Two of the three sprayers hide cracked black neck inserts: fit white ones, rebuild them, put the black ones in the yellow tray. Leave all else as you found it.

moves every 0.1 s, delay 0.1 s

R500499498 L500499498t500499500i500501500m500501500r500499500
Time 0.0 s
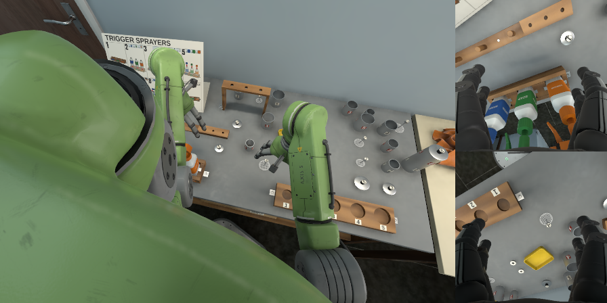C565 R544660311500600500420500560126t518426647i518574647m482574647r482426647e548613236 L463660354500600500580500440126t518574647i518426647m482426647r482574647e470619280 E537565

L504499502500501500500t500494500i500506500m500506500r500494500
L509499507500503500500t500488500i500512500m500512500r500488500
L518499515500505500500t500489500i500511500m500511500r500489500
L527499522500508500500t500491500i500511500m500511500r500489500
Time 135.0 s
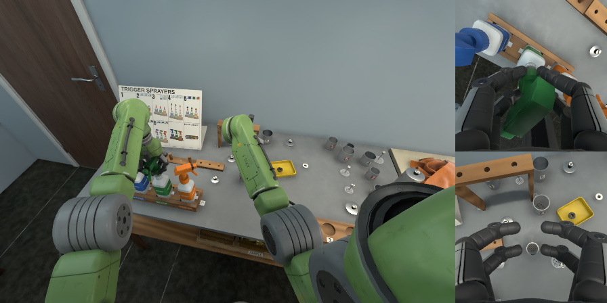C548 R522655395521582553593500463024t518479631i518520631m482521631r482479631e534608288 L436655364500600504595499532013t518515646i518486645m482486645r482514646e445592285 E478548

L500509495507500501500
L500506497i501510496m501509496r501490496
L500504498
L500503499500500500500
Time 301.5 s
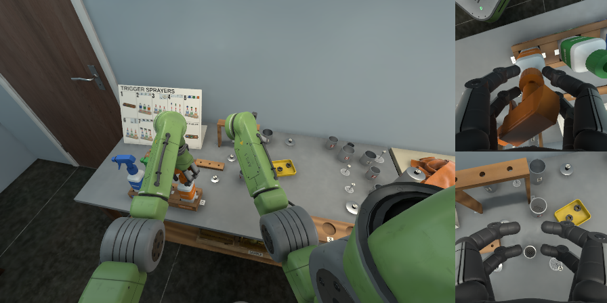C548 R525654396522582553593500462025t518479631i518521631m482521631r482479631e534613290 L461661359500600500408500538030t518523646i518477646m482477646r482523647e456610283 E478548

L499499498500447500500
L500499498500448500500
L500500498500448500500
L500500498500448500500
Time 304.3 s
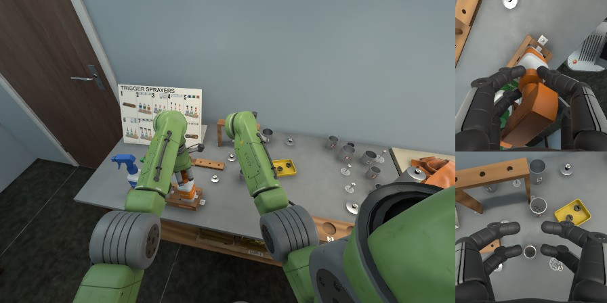C548 R525654396522582553593500462025t518479631i518521631m482521631r482479631e534612290 L461661359500600500537500407014t518514646i518485646m482485646r482515646e457601282 E478548

L500499499500547500500t500494498i500510496
L500499498500550499500t500493498i500511496m500512496r500486495
L500499498500552499500t500492497i500513495m500513495r500484494
L500499499500552500500t500491496i500515493m500516493r500482492
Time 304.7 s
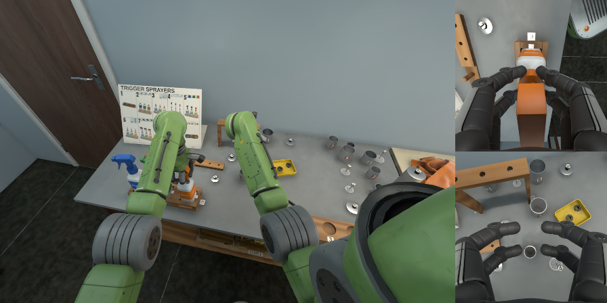C548 R525654396522582553593500462025t518479631i518521631m482521631r482479631e534612290 L461661359500600500471500404012t519513645i518486645m482486646r482515646e457604282 E478548

L500499499500552500500t500490496i500516493r500481492
L500499499500552500500
L500499498500552500500
L500499499500552500500t499491496
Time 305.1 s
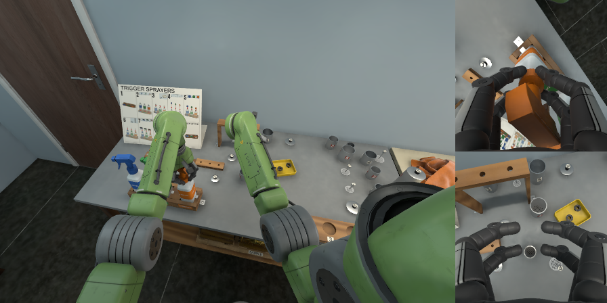C548 R525654396522582553593500462025t518479631i518521631m482521631r482479631e534612290 L461661359500600500414500450011t519513645i518486645m482487645r482515646e456607282 E478548

L500499499500552500500
L500498499500552500500
L500499499500552500500
L500499499500551500500
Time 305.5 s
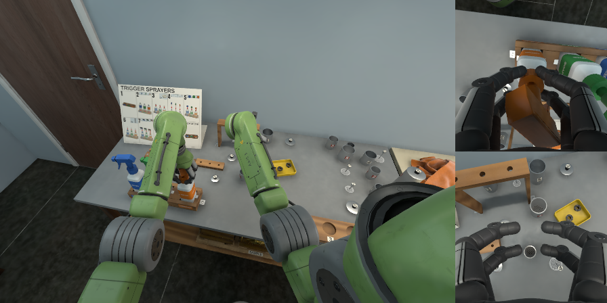C548 R525654396522582553593500462025t518479631i518521631m482521631r482479631e534612290 L461661359500600499402500521011t519513645i518486645m482487645r482515646e457609283 E478548

L500499499500552500500
L500499499500552499500
L500499499500552499500
L500499499501552500500
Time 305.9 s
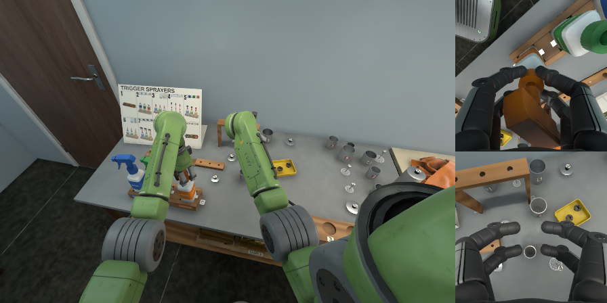C548 R525654396522582553593500462025t518479631i518521631m482521631r482479631e534612290 L461661359500600499442501582011t519513645i518486645m482487645r482515646e457612283 E478548

L500499499501552500500
L500499498500551500500
L500499499500546500500
L500499499500540500500
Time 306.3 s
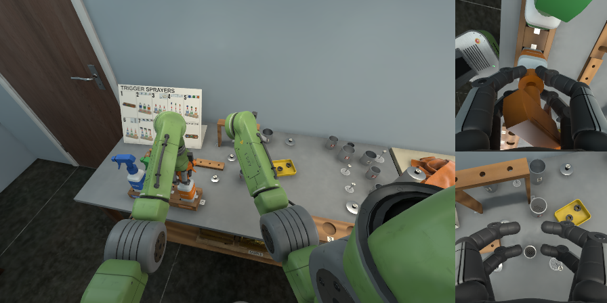C548 R525654396522582553593500462025t518479631i518521631m482521631r482479631e534612290 L461661359500600500503500600011t519513645i518486645m482486645r482514646e457614283 E478548

L500498498500529500500t499494497i501513494m501513495r501484493
L500498498500519500500t499495498i501511495m501511496r501486494
L500498499500509500500t499495498i501510496m501510497r501487495
Li501510496m501510496r501487495
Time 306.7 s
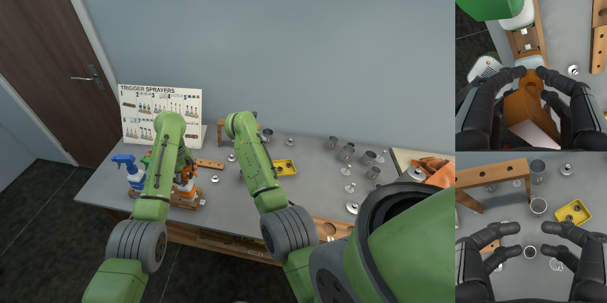C548 R525654396522582553593500462025t518479631i518521631m482521631r482479631e534612289 L461661359500600500547500588012t519513645i518486645m482486646r482514646e457615283 E478548

L500499498i501511496m501511496r501487495
Li501511496m501511496r501487495
Lt500496499i501508497m501508497r501490497
Lt500499500i500503499m500503499r500497499
Lt500501500i500499500m500499500r500501500
L500499498500499500500i500499500m500499500
L500499498500498500500t500502500i500498500m500498500r500501500
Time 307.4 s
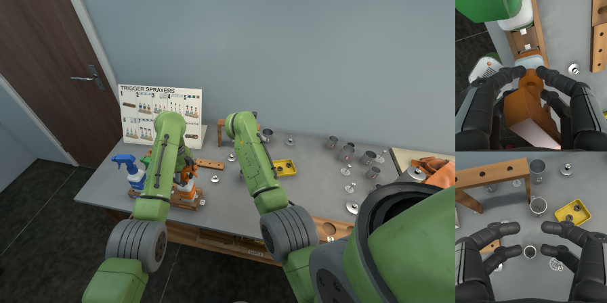C548 R525654396522582553593500462025t518479631i518521631m482521631r482479631e534612290 L461661359500600500547500588014t519514646i518484646m482485646r482516646e457615284 E478548

L500499498500493500500t500502500i500498500m500498500r500502500
L500499499500485500500t500506500i500495500m500494500r500506500
L500499499500472500500t500507500i500493500r500506500
L500499499501460500500i500495500
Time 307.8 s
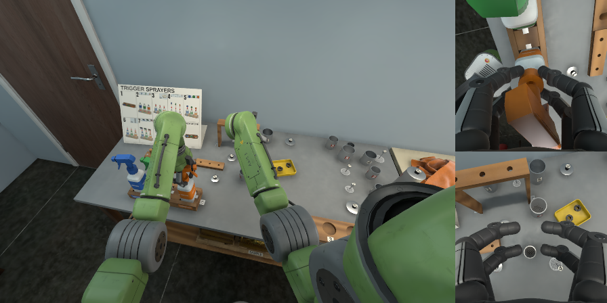C548 R525654396522582553593500462025t518479631i518521631m482521631r482479631e534612290 L461661359500600499537500593020t519518646i518482646m482482646r482518646e457615284 E478548

L500499498501453500500
L499499498500450500500t500501501i500500501
L499499498500448500500
L499499498500448500500
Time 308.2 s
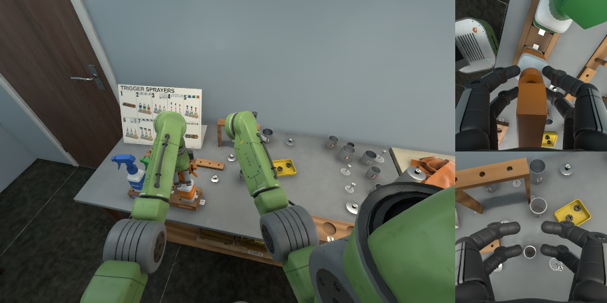C548 R525654396522582553593500462025t518479631i518521631m482521631r482479631e534612290 L461661359500600500476500597030t519523646i518477646m482478646r482523646e456613283 E478548

L500500498500448500500
L500500499500448500500
L499499499500448500500
L500498499500448500500
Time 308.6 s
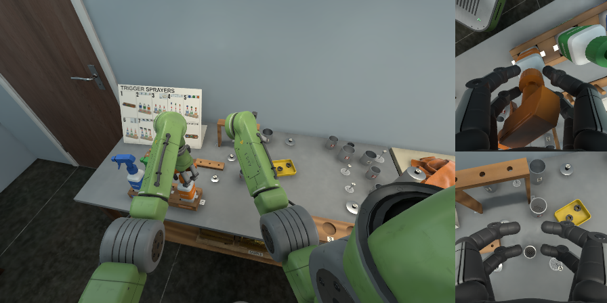C548 R525654396522582553593500462025t518479631i518521631m482521631r482479631e534612290 L461661359500600500416500555030t519523647i518477647m482478646r482523646e457609282 E478548

L499499498500447500500
L500499498500447500500
L499500498500448500500
L499499499500448500500
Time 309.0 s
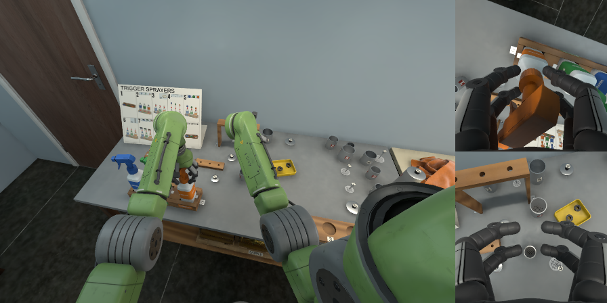C548 R525654396522582553593500462025t518479631i518521631m482521631r482479631e534612290 L461661359500600500400500492030t519523647i518477647m482478646r482523646e456606282 E478548

L500499499501448500500
L500499499501448500500
L500499498500448500500
L499499498500448500500
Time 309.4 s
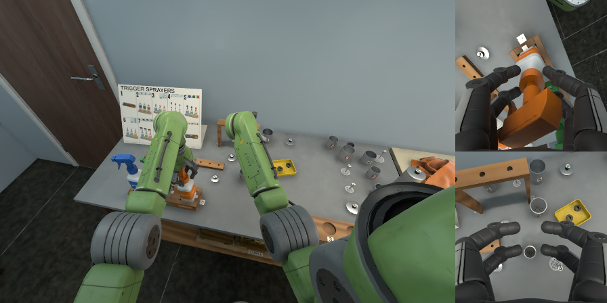C548 R525654396522582553593500462025t518479631i518521631m482521631r482479631e534612290 L461661359500600500432500426030t519523647i518477647m482478646r482523646e457602282 E478548

L499499498501448500500
L499500498500449500500
L500499499500454500500
L500498499501460500500
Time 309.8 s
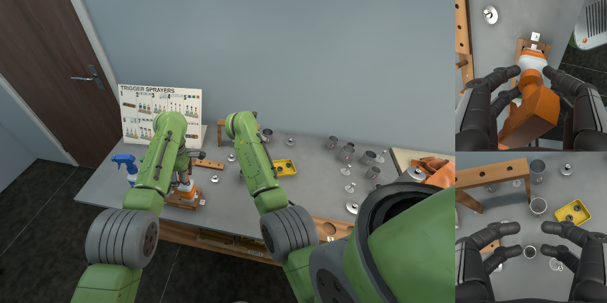C548 R525654396522582553593500462025t518479631i518521631m482521631r482479631e534612290 L461661359500600500509500400030t519523647i518477647m482478646r482523646e456598282 E478548

L500499498501471500500
L499499498500481500500
L499499498500491500500
hold
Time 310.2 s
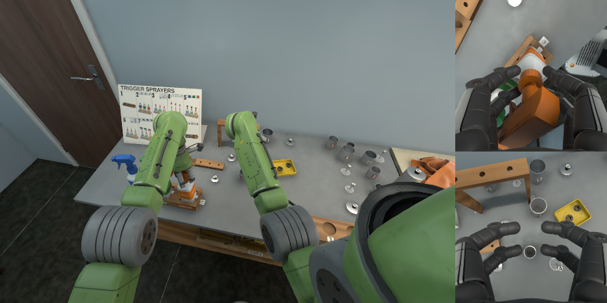C548 R525654396522582553593500462025t518479631i518521631m482521631r482479631e534612290 L461661359500600500551500414030t519523647i518477647m482478646r482523646e456595282 E478548

hold
hold
L500499499500502499500t500494500i500505500m500504500r500495500
L500499499500503499500
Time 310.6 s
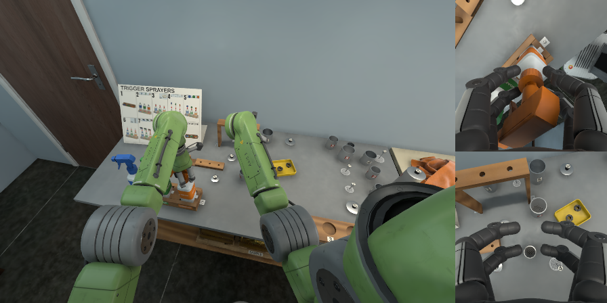C548 R525654396522582553593500462025t518479631i518521631m482521631r482479631e534612290 L461661359500600500553500415030t519523647i518477647m482478646r482523646e456595282 E478548

L500499499500503500500t500494500i500505500
L499500498t500495500i500505500m500504500r500495500
Li500504500m500504500
L499499498500502500500m500504500r500496500
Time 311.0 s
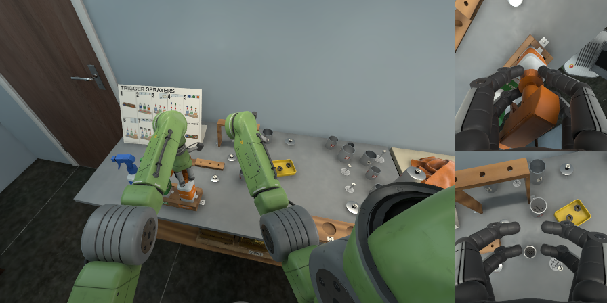C548 R525654396522582553593500462025t518479631i518521631m482521631r482479631e534612290 L461661359500600500550500413017t519516647i518483647m482482646r482518647e456595282 E478548

L500499499500507500500t500496498i500505498m500504499r500495498
L500499499500515500500t500491496i500513495m500510496r500488495
L500499498501528500500t500490496i500515494m500512495r500486494
L499499498501539500500t500493497i500511495m500509496r500489495
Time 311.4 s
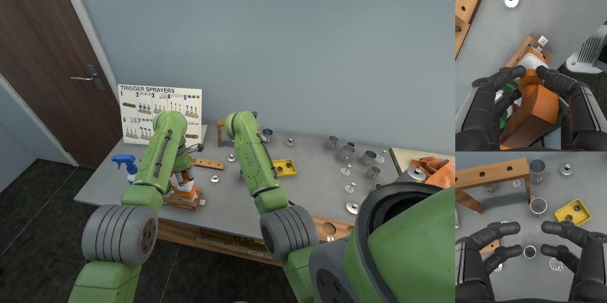C548 R525654396522582553593500462025t518479631i518521631m482521631r482479631e534612290 L461661359500600499544500410013t519514646i518484647m482484646r482516647e456595282 E478548

L499499499500547500500i500511496m500509497r500488496
L500499499500550500500r500489496
L500499499500552500500t499493497i500513495m500511496r500486495
L500499499500552500500t499491496i500515493m500513494r500484493
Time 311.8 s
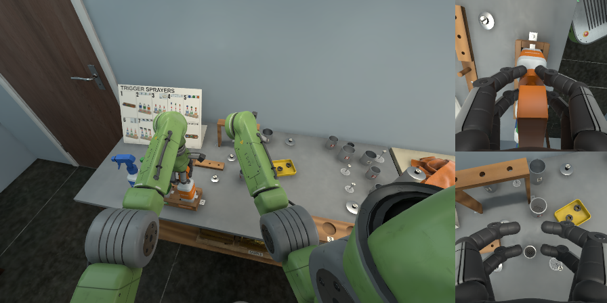C548 R525654396522582553593500462025t518479631i518521631m482521631r482479631e534612290 L461661359500600500479500402010t519512646i518486646m482485646r482516646e456598282 E478548

L499499499500552500500t499490496i500516493m500515494r500482493
L500499499500552500500m500514494r500483493
L500498499500552500500
L500498499500552500500
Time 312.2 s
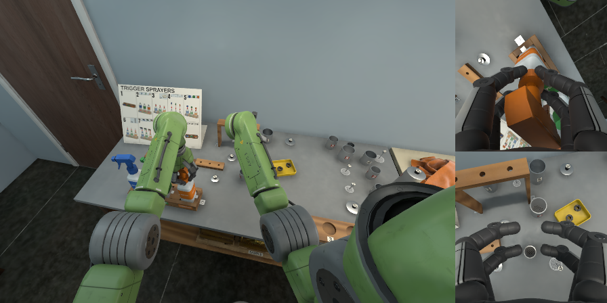C548 R525654396522582553593500462025t518479631i518521631m482521631r482479631e534612290 L461662359500600500418500442009t519512646i518487646m482486645r482515646e456602282 E478548

L500498499500552500500
L500499499500552500500t499491496i500514494m500512495r500484493
L500499499500552500500
L500498499500552500500
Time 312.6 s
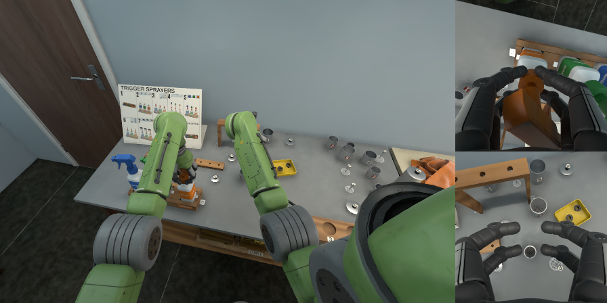C548 R525654396522582553593500462025t518479631i518521631m482521631r482479631e534612290 L461662359500600500401500512009t519512646i518487646m482486645r482515646e457605282 E478548

L500499499500552499500
L500499499500552499500
L500498499500552500500
L501498499500552500500
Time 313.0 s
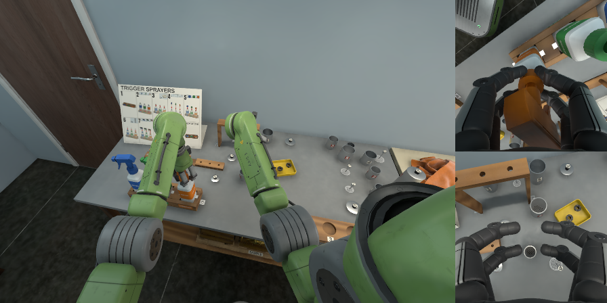C548 R525654396522582553593500462025t518479631i518521631m482521631r482479631e534612290 L461662359500600500435500576009t519512646i518487646m482486645r482515646e456608282 E478548

L501499499501552500500
L500498498501551500500
L500498498500546500500i500515493m500514494
L500499499500540500500
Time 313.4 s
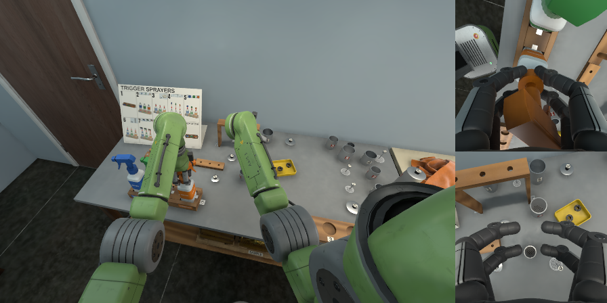C548 R525654396522582553593500462025t518479631i518521631m482521631r482479631e534612290 L461662359500600500503500600009t519512646i518487646m482486645r482515646e457611282 E478548

L500498498500529500500
L500498498500519500500t499495498i500511496m500509497r500489496
L500498498500509500500
Lr500488496
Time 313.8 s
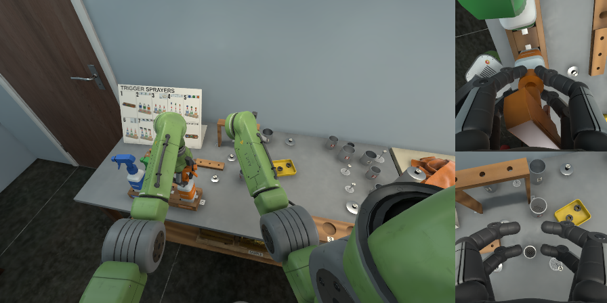C548 R525654396522582553593500462025t518479631i518521631m482521631r482479631e534612289 L461662359500600500545500589009t519512646i518486646m482485645r482515646e457612283 E478548

hold
Lm500510496r500488495
Lt499496498i500508497m500507497r500491496
Lt500498499i500503499m500503499r500497499
Lt500501500i500499500m500499500r500501500
Lt500501500i500499500m500499500r500501500
L500499498500498500500t500502500i500498500m500498500r500501500
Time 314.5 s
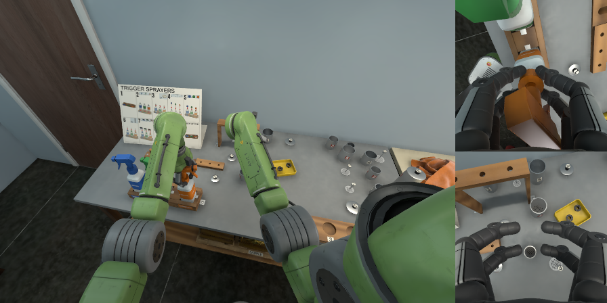C548 R525654396522582553593500462025t518479631i518521631m482521631r482479631e534612289 L461662359500600500547500588013t519513646i518485646m482484646r482517646e457612283 E478548

L500499499500492500500t500502500i500498500m500497500r500502500
L500499499500485500500t500507500i500494500m500494500r500506500
L500499498500472500500t499509500i500492500m500492500r500507500
L500499498500460500500t499506500i500494500r500504500
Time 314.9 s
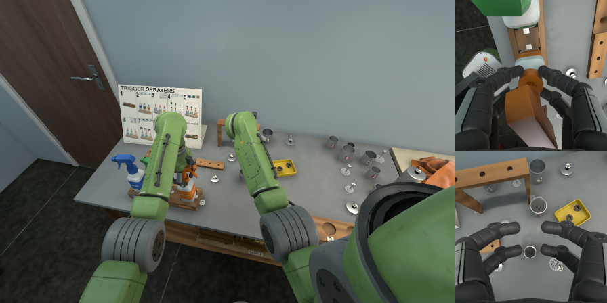C548 R525654396522582553593500462025t518479631i518521631m482521631r482479631e534612290 L461662359500600500533500594022t519518646i518481646m482480646r482521646e457611283 E478548

L500500498500452500500i500497500m500499500
L499499499501448500500
L499499499501445500500
L499499498500445500500m500500501
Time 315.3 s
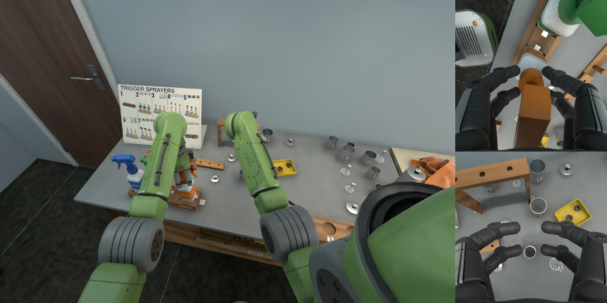C548 R525654396522582553593500462025t518479631i518521631m482521631r482479631e534612290 L461662359500600500474500597030t518523646i518477646m482477646r482523646e456609282 E478548

L500499498500445500500
L500499499500445500500
L500499499500445500500
L499499498500445500500
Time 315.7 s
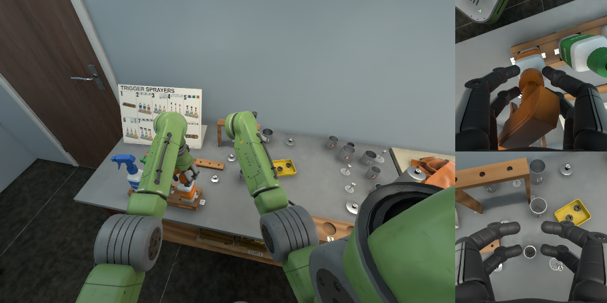C548 R525654396522582553593500462025t518479631i518521631m482521631r482479631e534612290 L461662359500600500409500541030t518523646i518477646m482476647r482523646e456605282 E478548

L499499498500445500500
L500499498500445500500e499494501
L500499499501445500500e499499501
L500499499501445500500
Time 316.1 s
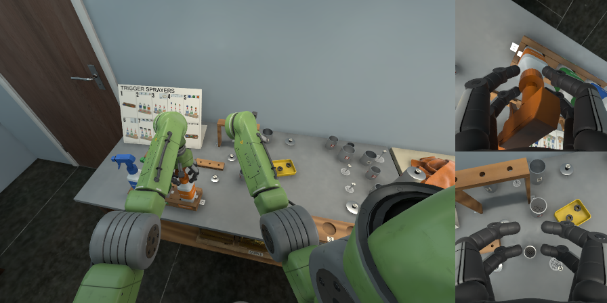C548 R525654396522582553593500462025t518479631i518521631m482521631r482479631e534612290 L461662359500600500407500465030t518523646i518477646m482476647r482523646e456601282 E478548

L499499499500445500500
L499499499500445499500
L499499498500445500500
L499499498500445500500
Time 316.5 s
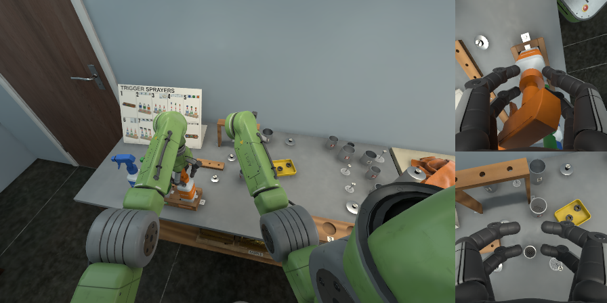C548 R525653396522582553593500462025t518479631i518521631m482521631r482479631e534612290 L461662359500600500450500413030t518523646i518477646m482476647r482523646e456599282 E478548

L500499498500445500500
L500499498501445500500
L500499499501445500500
L500499498500445500500
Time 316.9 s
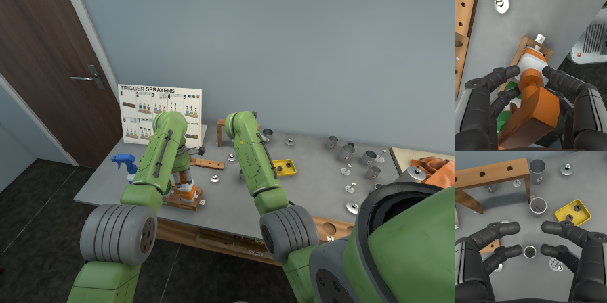C548 R525653396522582553593500462025t518479631i518521631m482521631r482479631e534612290 L461662359500600500536500407030t518523646i518477646m482476647r482523646e456594282 E478548

L499499499500445500500
L499499499500446500500
L499500498500452500500
L500499498500459500500
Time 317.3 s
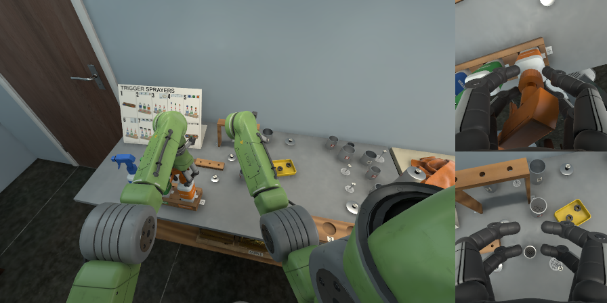C548 R525653396522582553593500462025t518479631i518521631m482521631r482479631e534612290 L461662359500600500591500458030t518523646i518477646m482476647r482523646e456593282 E478548

L500499498501471500500
L500499498501481500500
L500500498500491500500
hold
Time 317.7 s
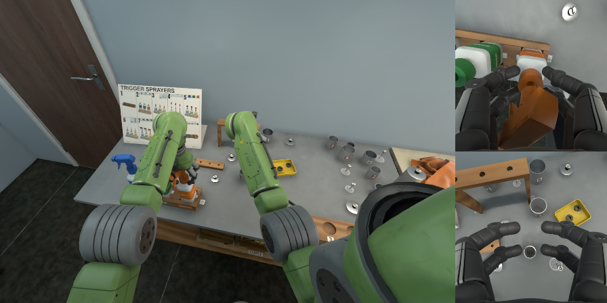C548 R525653396522582553593500462025t518479631i518521631m482521631r482479631e534612290 L461662359500600500600500495030t518523646i518477646m482476647r482523646e456594282 E478548

L499499499
hold
hold
hold
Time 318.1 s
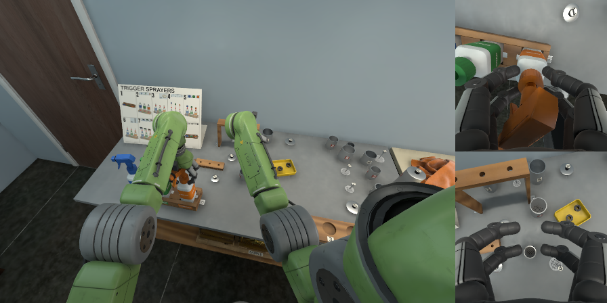C548 R525653396522582553593500462025t518479631i518521631m482521631r482479631e534612290 L461662359500600500600500495030t518523646i518477646m482476647r482523646e456594282 E478548

L500499498500501500500t500496501i500505500m500505500r500496500
L500499498500503500500
Lt500496500m500505500r500496500
L499499499500502500500t500494500i500505500m500506500r500496500
Li500505500m500505500r500496500e499513500
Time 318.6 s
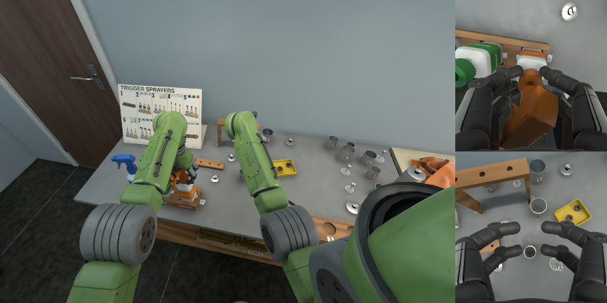C548 R525653396522582553593500462025t518479631i518521631m482521631r482479631e534612290 L461662359500600500600500492021t518518647i518481646m482481647r482519646e456594282 E478548

L500499498500502500500m500501500r500496500
L500500498500507500500t500497499i500503499m500506498r500496499
L500500498500515500500t500492496i500510496m500513495r500490496
L500500498501528500500t500492496i500512495m500515494r500490496
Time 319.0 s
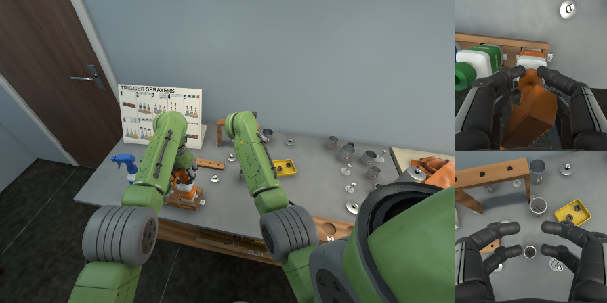C548 R525653396522582553593500462025t518479631i518521631m482521631r482479631e534612290 L461662359500600499599500485015t519515647i518484646m482484647r482516646e456595282 E478548

L500499499501539500500i500510496m500512495
L500499499500548500500t499493497i500511496m500513495r500491497
L500499499500552500500t499492497i500512496m500514495r500489496
L500499499500553500500t499490496i500514494m500516493r500487495
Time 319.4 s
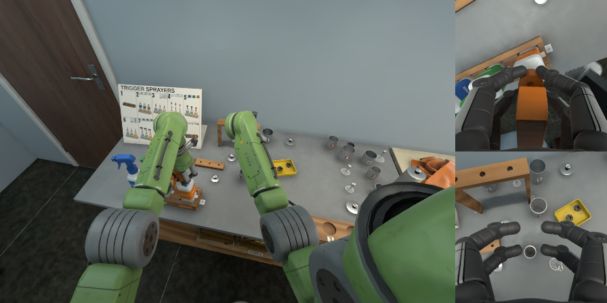C548 R525653396522582553593500462025t518479631i518521631m482521631r482479631e534612290 L461662359500600500574500433011t519514646i518486646m482486646r482515645e457598282 E478548

L500499498500554500500t499489495i500515493m500517492r500485494
L500499498500554500500t499488495i500516493m500518492r500484493
L500499498500553500500
L500499498500549500500
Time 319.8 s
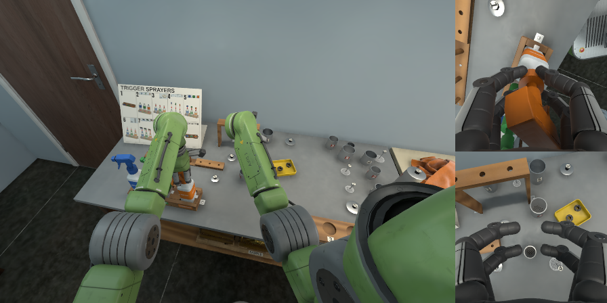C548 R525653396522582553593500462025t518479631i518521631m482521631r482479631e534612290 L461662359500600500508500400010t519513646i518487645m482486646r482514645e457601281 E478548

L500499498500545500500
L500499499500540500500t499491496i500513495m500515494r500487495
L500499499500535500500t499493497i500510496m500512495r500490496
L500499499500531500500m500513495r500489496
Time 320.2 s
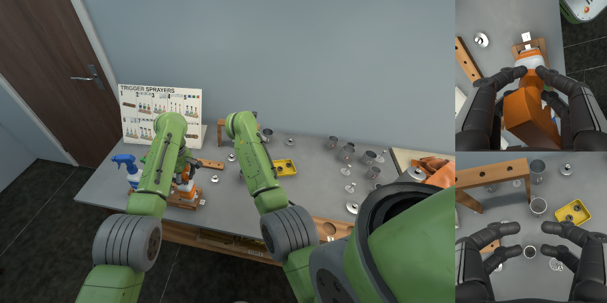C548 R525653396522582553593500462025t518479631i518521631m482521631r482479631e534612290 L461662359500600500454500411010t519513646i518487645m482486646r482514645e457604282 E478548

L500499499499529500500t499491496i500513494m500515493r500487494
L500499499499528500500t499490495i500516493m500516493r500484493
L500499499500526500500t499490496i500517493m500516493r500483493
L500499498500520500500i500518492
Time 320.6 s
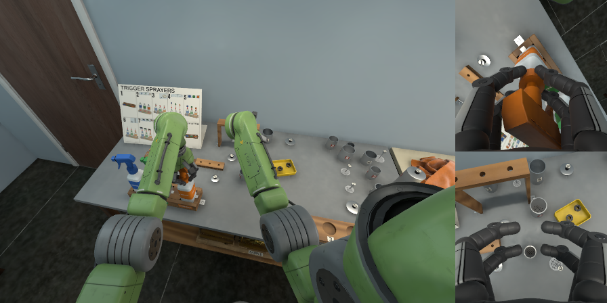C548 R525653396522582553593500462025t518479631i518521631m482521631r482479631e534612290 L461662359500600500419500441010t520512645i518486646m482489645r482514645e457605282 E478548

L499498497499513500500m500512494
L500499498500499500500i500516493m500511495r500486494
hold
hold
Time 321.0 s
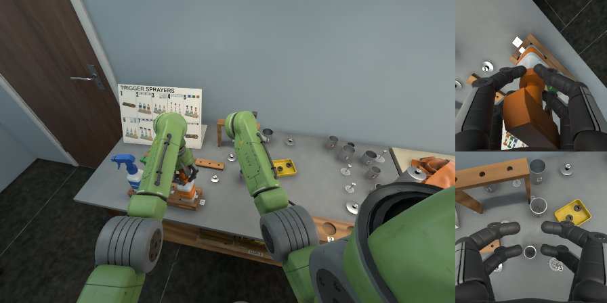C548 R525654396522582553593500462025t518479631i518521631m482521631r482479631e534612289 L461662359500600501413500450009t522510645i518486646m482491645r482513645e457606281 E478548

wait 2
L500499498500500500500t498493497i501513495m501509496r501489496
Lt499498499i500505498m500503498r500496498
Lt500501500i500499500m500499500r500501500
L500499498500497500500t500501500i500499500r500501500
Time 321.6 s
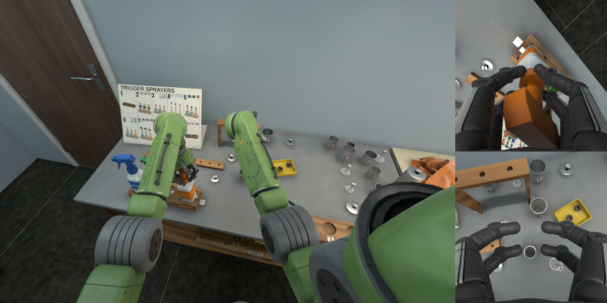C548 R525653396522582553593500462025t518479631i518521631m482521631r482479631e534612289 L461662359500600501415500448010t522511645i518485646m482490645r482513645e457606282 E478548

L500499498500484500500t499502500i500499500m500498500r500502500
L500499498500471500500t499503500i500498500m500497500r500502500
L500499498500463500500t499506500i500495500m500493500r500506500
L500498497501462500500t498513500i500487500m500485500r500516501
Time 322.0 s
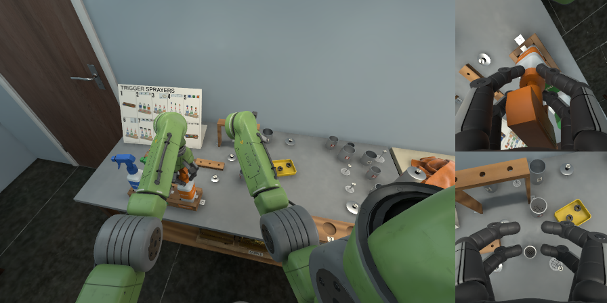C548 R525653396522582553593500462025t518479631i518521631m482521631r482479631e534612289 L461662359500600501423500436014t522514645i518483646m482488645r482514645e457605282 E478548

L500493497501474500500t498520500i500483500m500480500r500523501
L500485498t498519501i500482501m500480501r500522501
L500474499500498500500t498511501i500489501m500487501r500512501
L499465499r500503501
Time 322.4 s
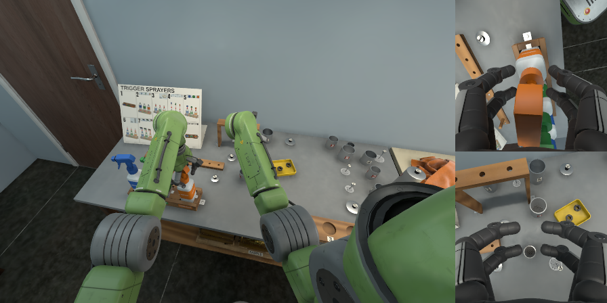C548 R525653396522582553593500462025t518479631i518521631m482521631r482479631e534612290 L461659359499600501456501410051t520534646i518467646m482468646r482535646e457602281 E478548

L499455499i500499500r500499500
L499450498e501475506
L500447498499499500500e500475508
Re500499501 L500448498e500474509
